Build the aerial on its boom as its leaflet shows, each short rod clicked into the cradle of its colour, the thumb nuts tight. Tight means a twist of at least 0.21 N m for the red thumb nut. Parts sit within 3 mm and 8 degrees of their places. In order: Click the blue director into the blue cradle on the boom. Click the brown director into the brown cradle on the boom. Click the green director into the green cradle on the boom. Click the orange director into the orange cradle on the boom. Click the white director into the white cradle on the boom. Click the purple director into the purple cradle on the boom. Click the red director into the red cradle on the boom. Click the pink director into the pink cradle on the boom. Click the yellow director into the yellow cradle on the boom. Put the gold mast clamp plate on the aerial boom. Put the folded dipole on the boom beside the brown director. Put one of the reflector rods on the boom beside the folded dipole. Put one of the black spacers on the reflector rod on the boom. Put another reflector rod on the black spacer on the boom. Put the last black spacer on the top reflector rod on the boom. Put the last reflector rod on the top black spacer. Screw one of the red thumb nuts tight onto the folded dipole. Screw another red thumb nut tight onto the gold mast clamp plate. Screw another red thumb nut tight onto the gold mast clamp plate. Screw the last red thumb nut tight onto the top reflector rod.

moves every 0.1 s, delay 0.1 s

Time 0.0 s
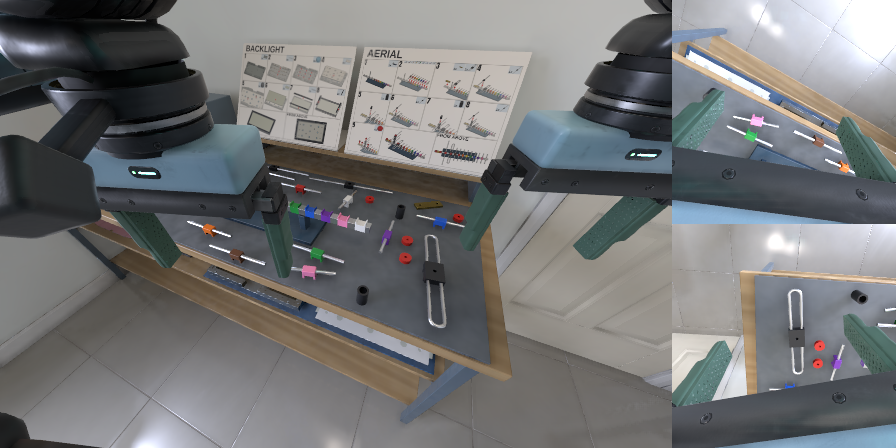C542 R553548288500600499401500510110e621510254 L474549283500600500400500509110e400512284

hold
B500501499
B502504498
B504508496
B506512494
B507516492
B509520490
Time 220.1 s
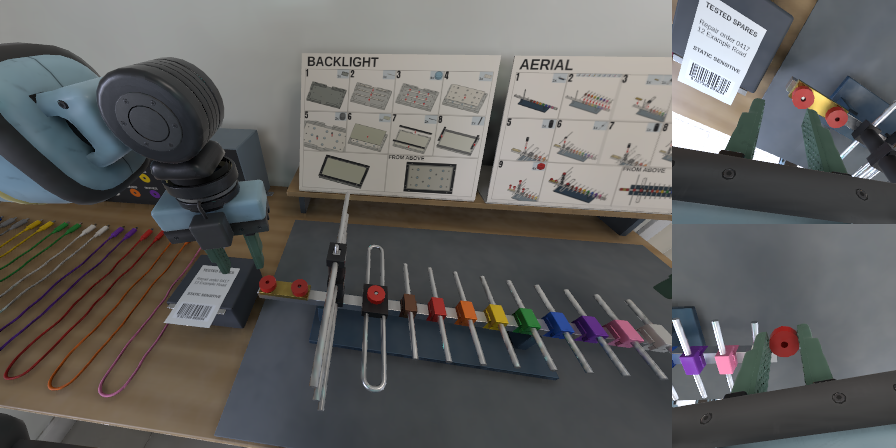C542 R624573293501600500599499511027e645536221 L462567299500600500598500520038e389528283

R445464501499488501500 L463475496
R442471501499488501500 L477483497
R440479501500488500500 L491491499
R438485502500488500500e483475529 L498498500
R436490502500488501500
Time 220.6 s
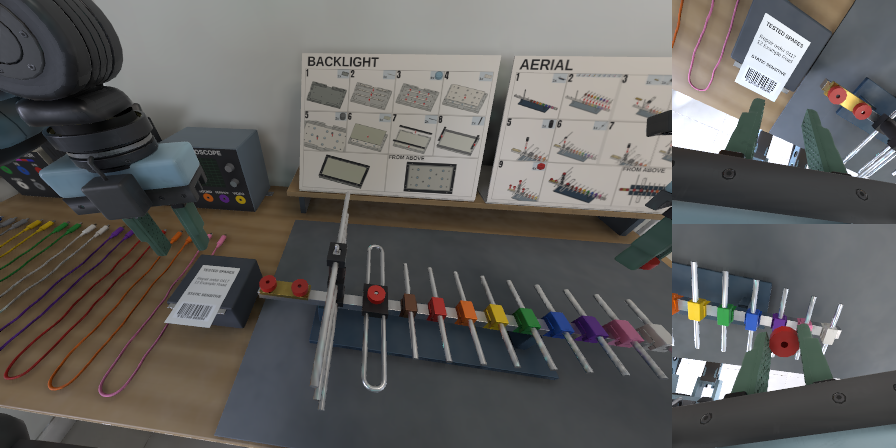C542 R595559293501600500595499531027e640527232 L451559298501600500598499520038e381528276

R435494501500488501500
R434498501500488501500
R434499502500489501500e467480537
R435498502500489501500e463479535
R435497501500489501500e458482535
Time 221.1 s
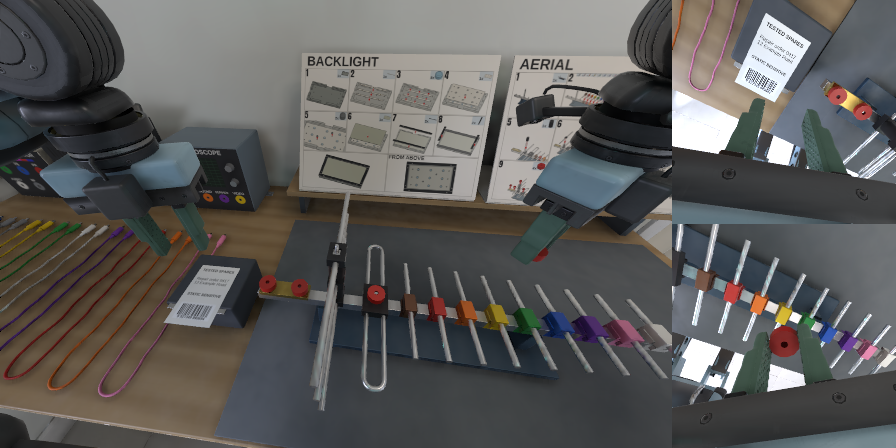C542 R556556294501600500585499553027e621512255 L451559298500600500598500520038e381528276

R434495502500489501500e454484534 L500500500
R434494502500488501500e450485531
R435492502500488500500e447487527
R437491501500489500500e445489523
R442491501501490501500e449491517
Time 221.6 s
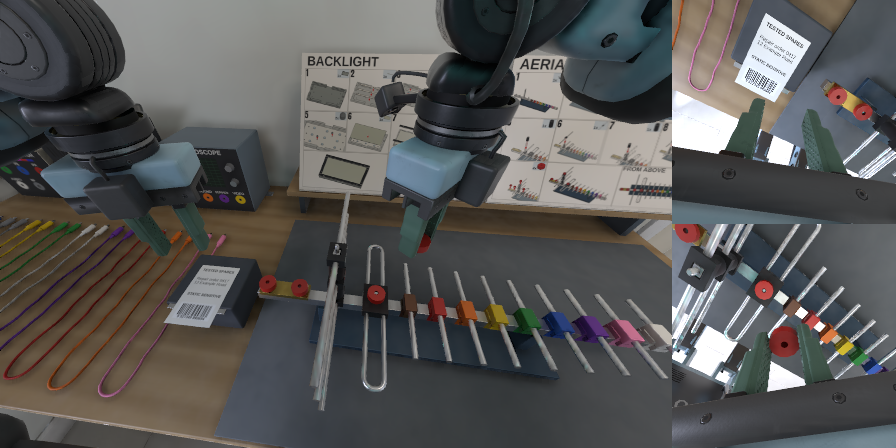C542 R523553295501600499572500569027e599505269 L451559298500600500598500519038e381528276

R452495501501491501500e457495512
R470503501500494501500
R487510500
R498508500
R501503500
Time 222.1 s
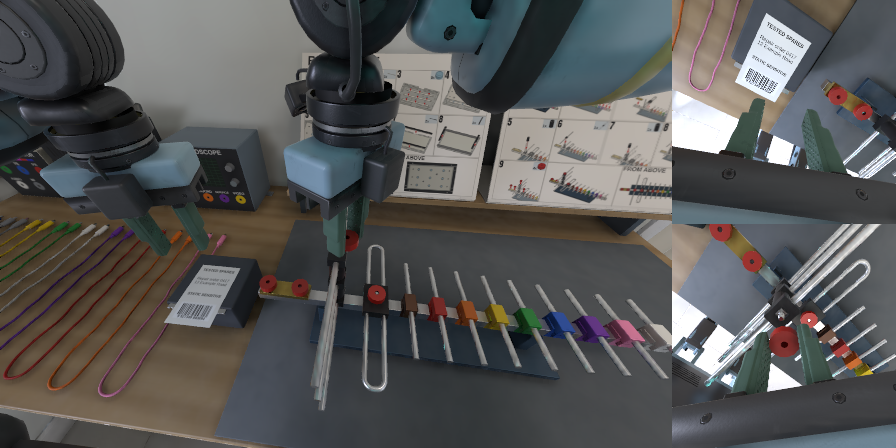C542 R505554295500600500564500577027e580504275 L451559298500600500598500519038e381528276

hold
hold
R496500504
R493500506
R493503506
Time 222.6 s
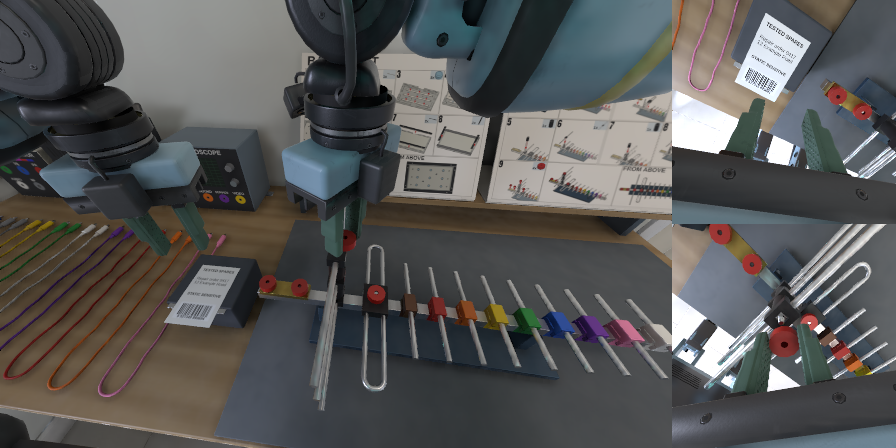C542 R504554296500600500564500576027e580504276 L451559298500600500598500520038e381528276

R495505504
R498505502500505500500
R500504501501510500500
R500503500500512500500
R500503500500512500500
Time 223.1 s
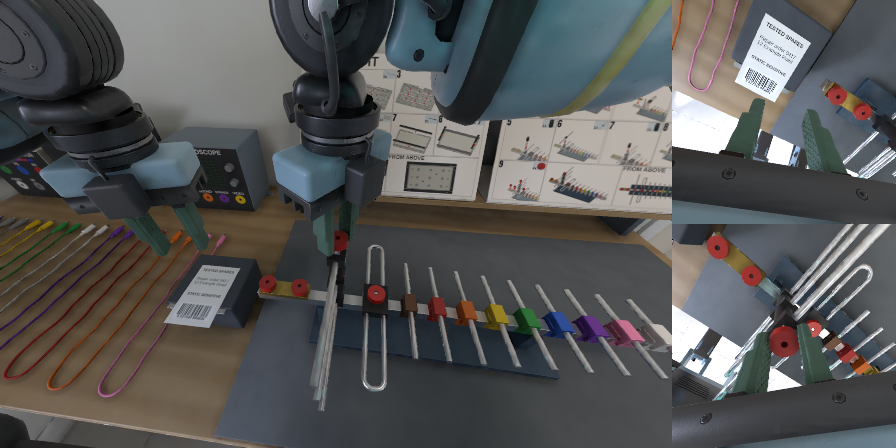C542 R502556297500600500573500568027e577505277 L451559298500600500598500520038e381528276

R500503500500512500500
R500503500500513500500
R500503500500513500500
R501503500500511500500
R501502500500507500500
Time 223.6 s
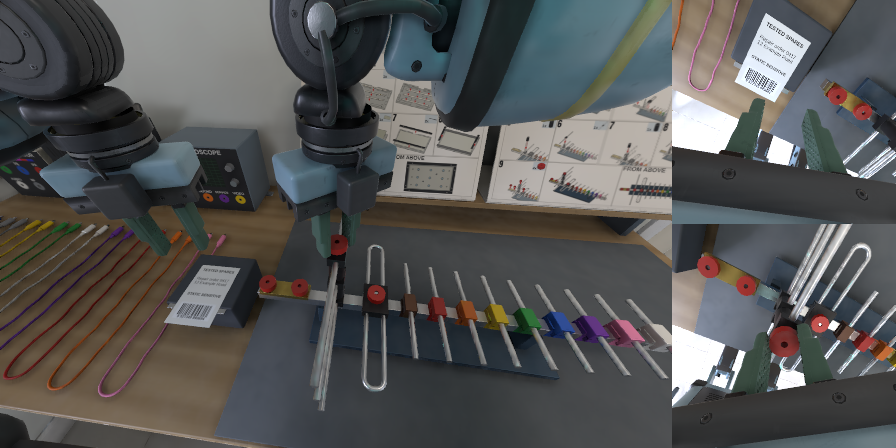C542 R502558297500600500587500549027e577504276 L451559298500600500598500520038e381528276

hold
hold
R500500500
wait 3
R500500500500500500510
hold
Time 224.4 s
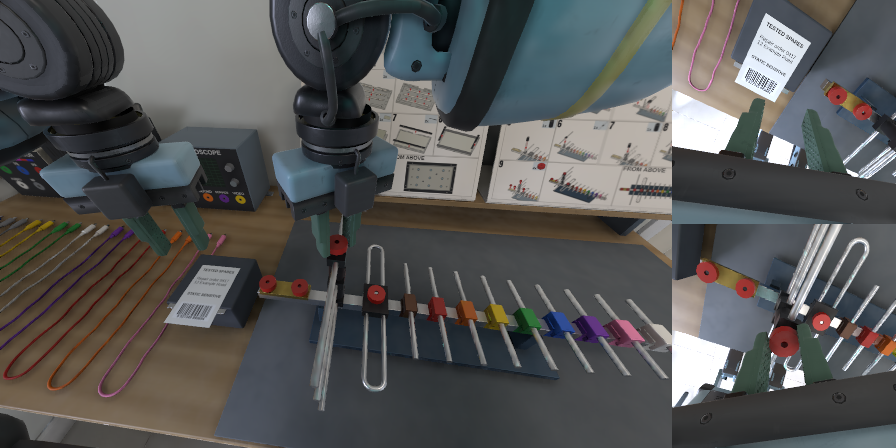C542 R502558297500600500588500547027e577503276 L451559298500600500598500520038e381528276

hold
R500501505
R499502511
R495502508499500500492
R492501499
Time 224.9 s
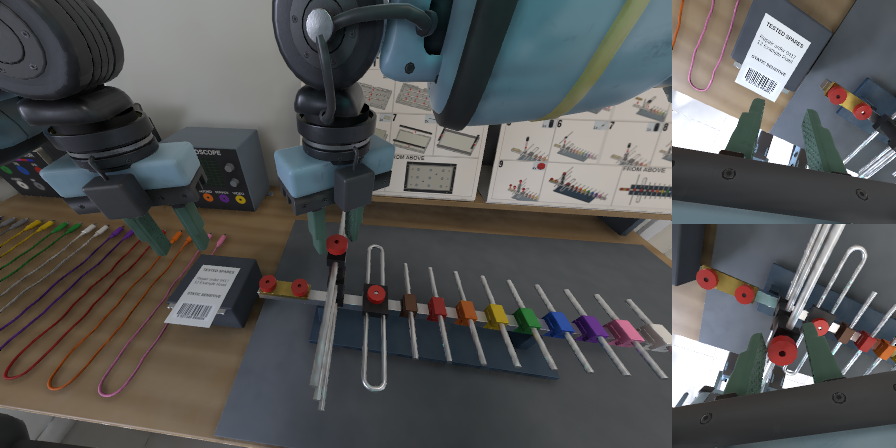C542 R502558300500600500588500547037e576504276 L451559298500600500598500520038e381528276

R499500487
R509499478
R512499480
R509499493500500500500
R500500510
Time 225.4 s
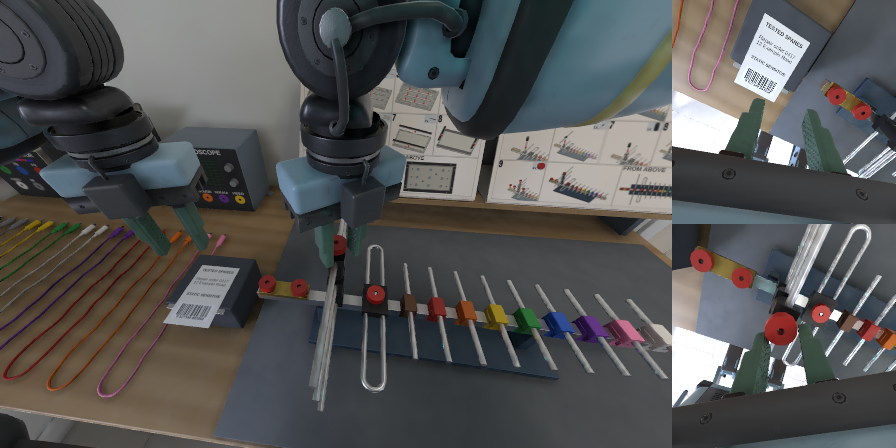C542 R505558294500600500588500547029e580503275 L451559298500600500598500520038e381528276

R491501523
R489501519
R491501506
R499500489
R509499477
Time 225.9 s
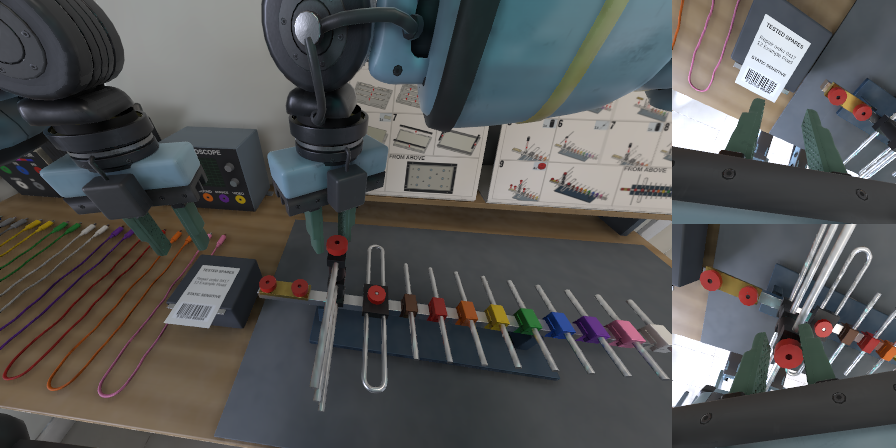C542 R501559299501600500588499547030e575505277 L451559298500600500598500520038e381528276

R511499480
R509499493
R501500511
R491501523e486502504
R489500520
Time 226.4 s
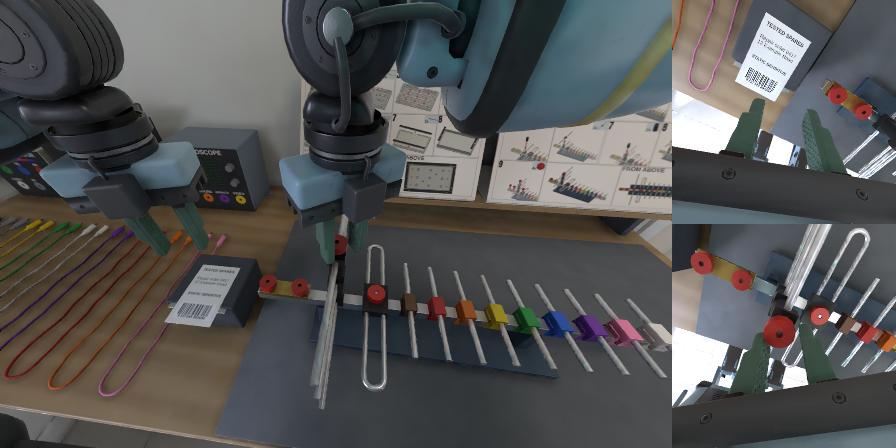C542 R503558298500600499588500548030e577504277 L451559298500600500598500520038e381528276

R491500507
R499500489
R509500477
R511500480
R509499493
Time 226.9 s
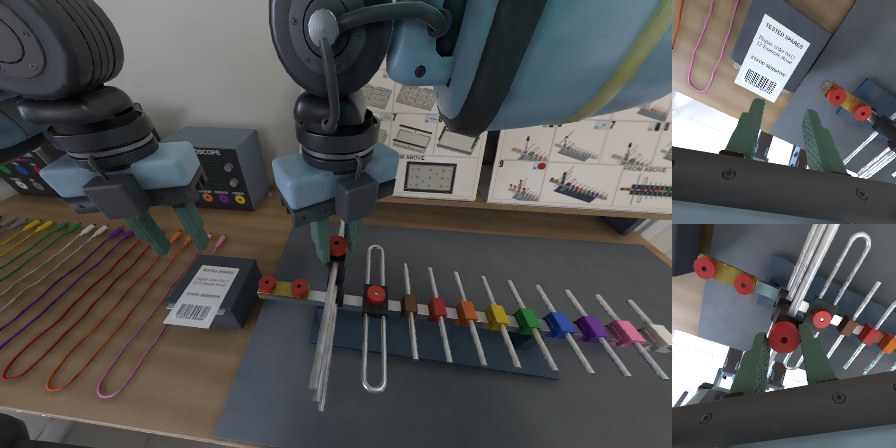C542 R503558294500600500588500547029e577503275 L451559298500600500598500520038e381528276

R501500511
R491501523
R489501520
R491501507
R499500489
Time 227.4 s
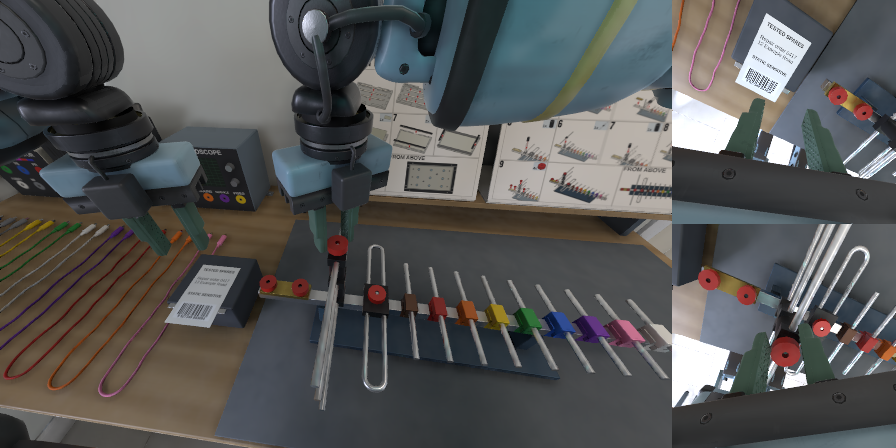C542 R501558300500600499588500547029e576505277 L451559298500600500598500520038e381528276

R509499477
R512499480
R509499493
R501500511
R491500523
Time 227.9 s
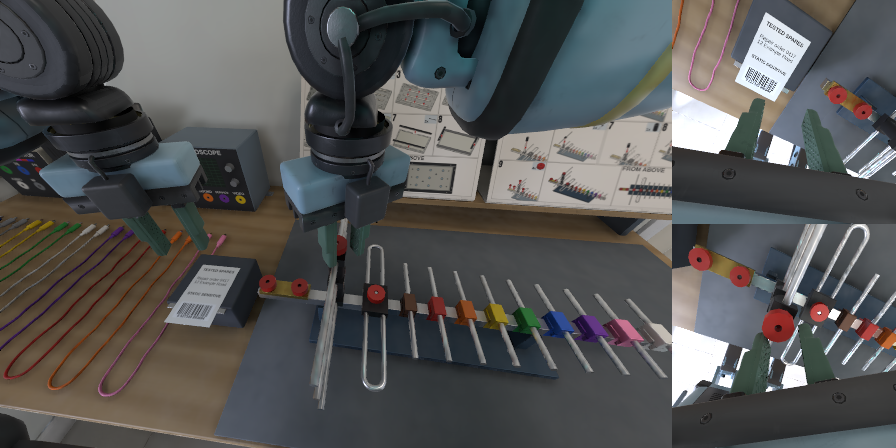C542 R505558294500600500588500547030e580504276 L451559298500600500598500520038e381528276

R489500520
R491501507
R499501489
R509499477e513491492
R511499480
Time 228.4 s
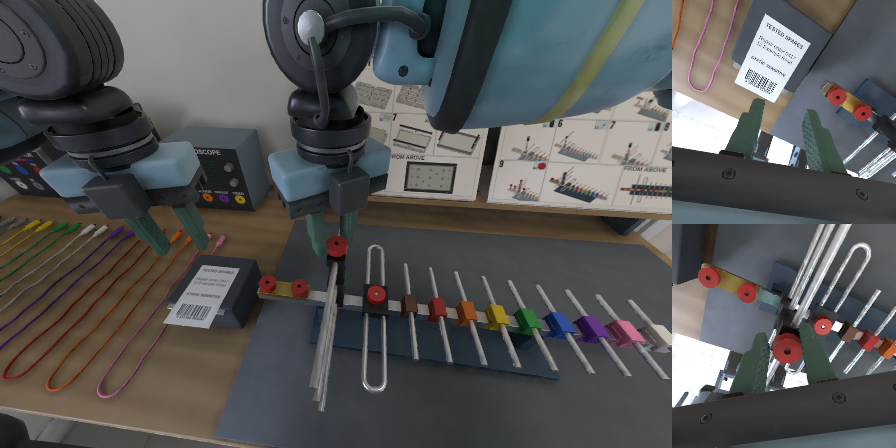C542 R502558297501600500588500547030e575505276 L451559298500600500598500519038e381527276

R509499493
R501500511
R491501523
R489501520
R491501507
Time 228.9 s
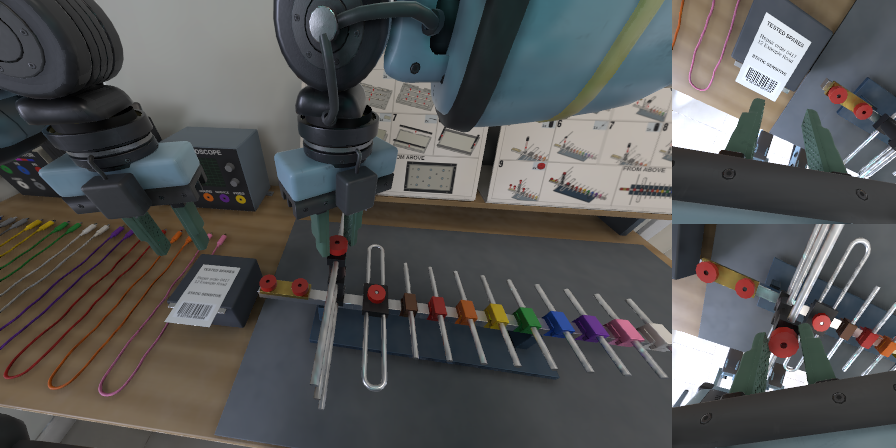C542 R502558300500600500588500547029e576504277 L451559298500600500598500520038e381527276

R499500489
R509499477
R508499478
hold
R499499497
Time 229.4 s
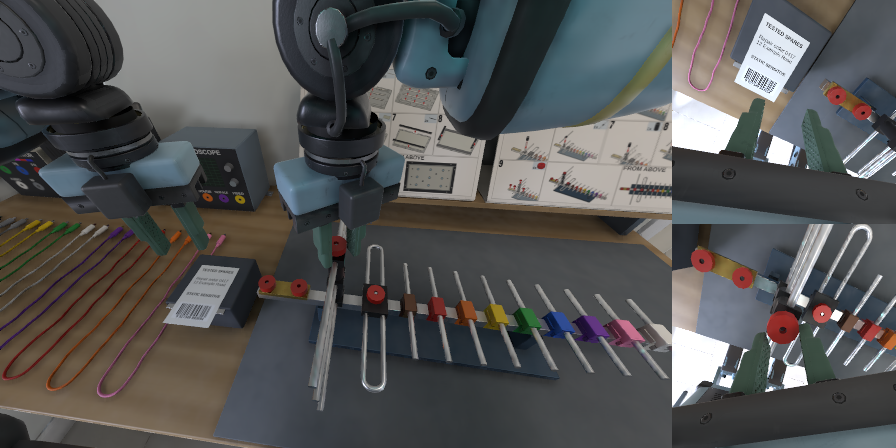C542 R503558293500600500588500547029e578503275 L451559298500600500598500520038e381528276

hold
hold
R502500501
R505500504
R500500513
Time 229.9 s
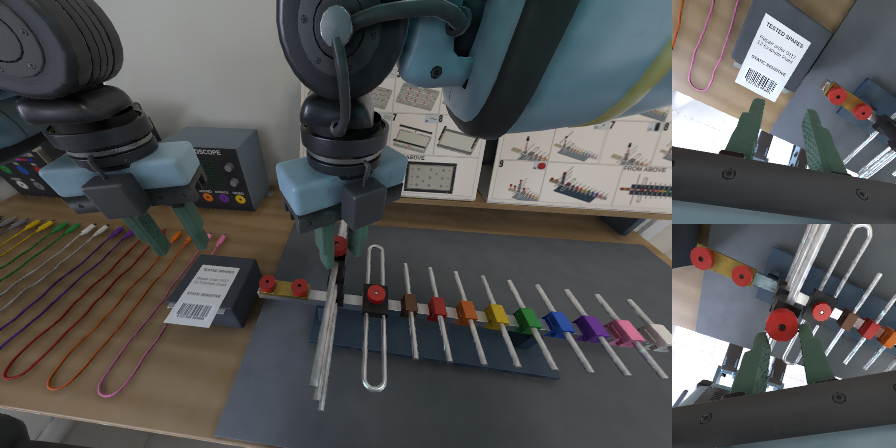C542 R504558294500600500588500547029e579503275 L451559298500600500598500520038e381528276

R492500522
R489500518
R492500505
R499500490
R507499480
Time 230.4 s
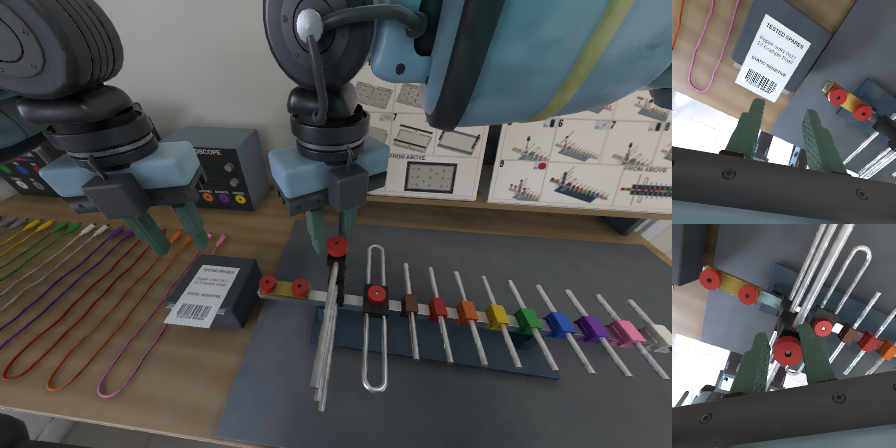C542 R501558298501600500588500547030e576504276 L451559298500600500598500519038e381527276

R510499483
R508499494
R501500510
R493501519
R491501516
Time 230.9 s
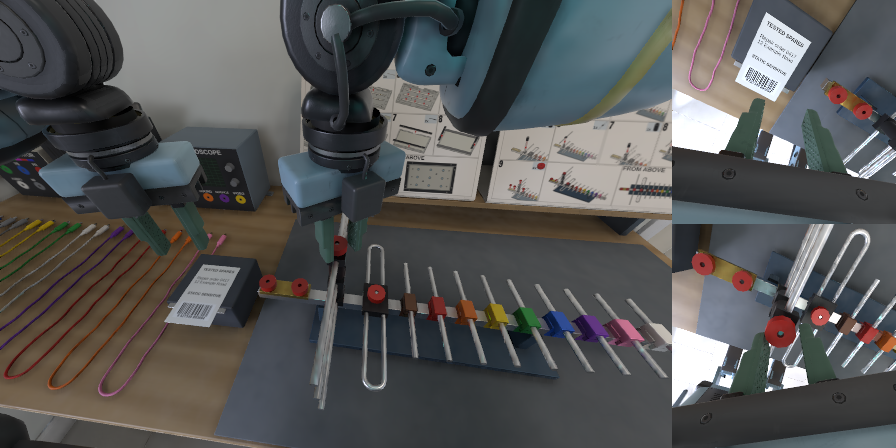C542 R503558297500600500588500548030e579504276 L451559298500600500598500520038e381528276

R492501505e490497500
R499501491
R506499481
R510499484
R508499495
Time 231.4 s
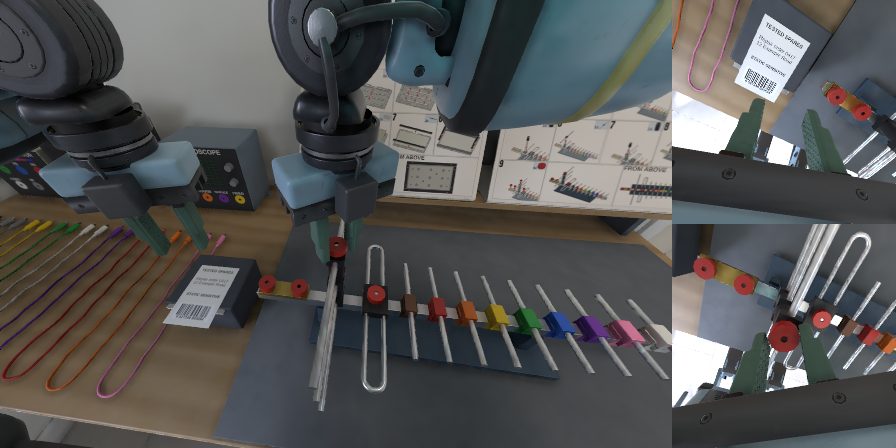C542 R503558295500600500588500547029e577503275 L451559298500600500598500520038e381527276

R501500510
R493501519
R491501517
R492501505
R499500491
